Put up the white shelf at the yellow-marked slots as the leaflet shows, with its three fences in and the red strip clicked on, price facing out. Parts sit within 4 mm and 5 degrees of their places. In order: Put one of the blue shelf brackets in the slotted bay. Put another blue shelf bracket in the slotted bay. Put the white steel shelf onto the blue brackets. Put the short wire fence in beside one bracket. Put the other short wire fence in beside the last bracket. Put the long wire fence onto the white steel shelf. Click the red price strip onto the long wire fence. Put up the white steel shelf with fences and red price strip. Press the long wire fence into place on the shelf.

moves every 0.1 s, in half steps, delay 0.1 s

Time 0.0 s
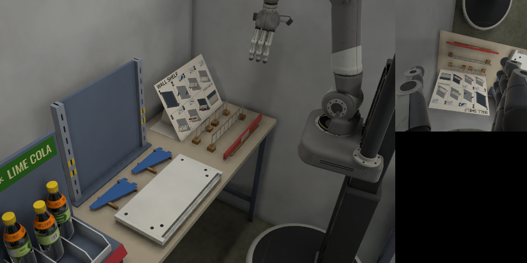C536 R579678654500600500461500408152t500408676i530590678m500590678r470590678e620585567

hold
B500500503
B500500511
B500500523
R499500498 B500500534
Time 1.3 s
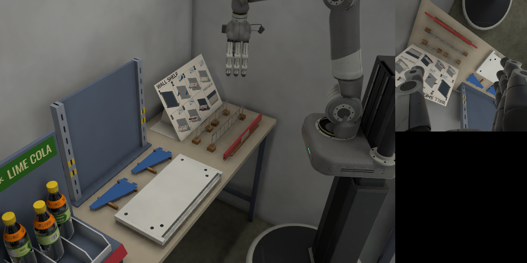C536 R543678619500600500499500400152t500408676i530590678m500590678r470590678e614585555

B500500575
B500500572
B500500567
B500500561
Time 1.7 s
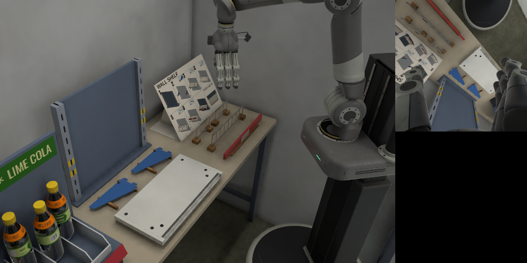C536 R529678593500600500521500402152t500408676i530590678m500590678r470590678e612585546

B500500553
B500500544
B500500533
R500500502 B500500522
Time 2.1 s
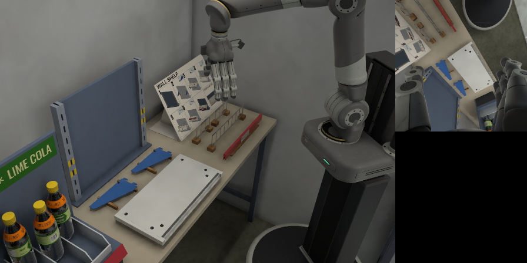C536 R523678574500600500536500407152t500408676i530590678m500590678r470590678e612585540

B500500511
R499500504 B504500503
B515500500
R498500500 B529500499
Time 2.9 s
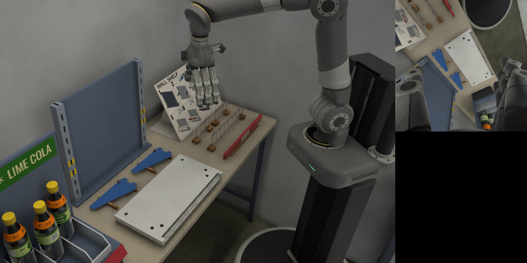C536 R503678562500600500539500408152t500408676i530590678m500590678r470590678e596585532

B558500500
B551500500
B542500500
B530500500
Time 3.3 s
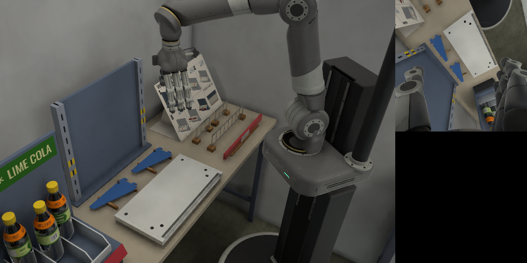C536 R480678553500600500539500408152t500408676i530590678m500590678r470590678e573585522

B516500500
B504500498
B499500491
B499500482
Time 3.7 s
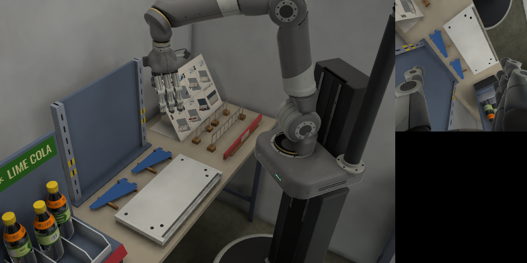C536 R475678551500600500538500408152t500408676i530590678m500590678r470590678e565585519

B500500473
B500500465
R502500502 B500500456
B500500449
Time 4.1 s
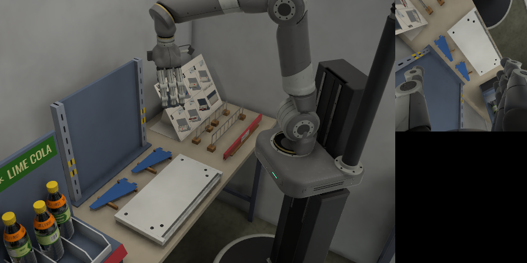C536 R478678563500600500530500404152t500408676i530590678m500590678r470590678e565585522

R500500502 B500500443
B500500436
B500500431
B500500427
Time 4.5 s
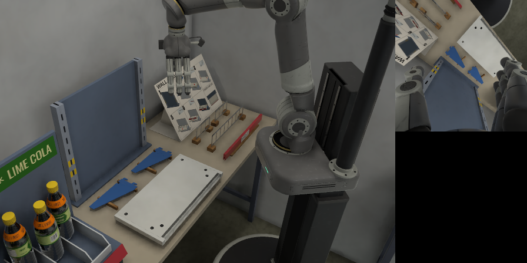C536 R488678585500600500512500401152t500408676i530590678m500590678r470590678e566585529

B500500424
B500500421
B500500419
R502500501 B500500419
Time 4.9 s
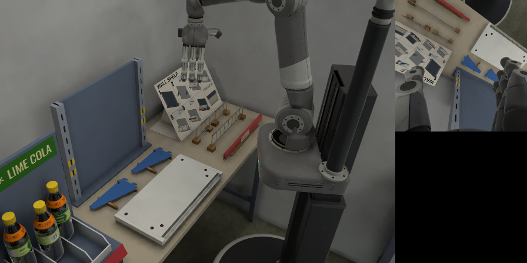C536 R505678611500600500488500401152t500408676i530590678m500590678r470590678e568585537

B500500420
R500500500 B500500421
B500500423
B500500427
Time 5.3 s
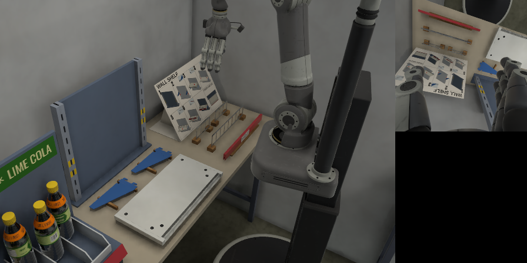C536 R529678632500600500464500407152t500408676i530590678m500590678r470590678e572585545

B500500432
B500500437
B500500443
B500500449
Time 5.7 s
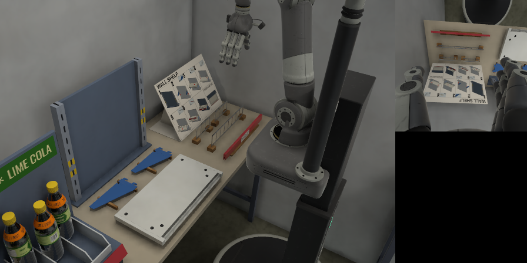C536 R552678644500600500446500416152t500408676i530590678m500590678r470590678e577585551

R499500499 B500500456
B500500465
B500500474
B500500482
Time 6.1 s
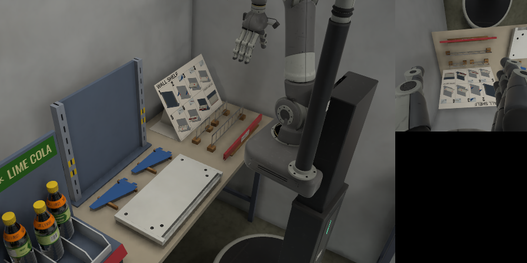C536 R568678650500600500436500423152t500408676i530590678m500590678r470590678e581585554

R496500499 B500500491
hold
R498498499
hold
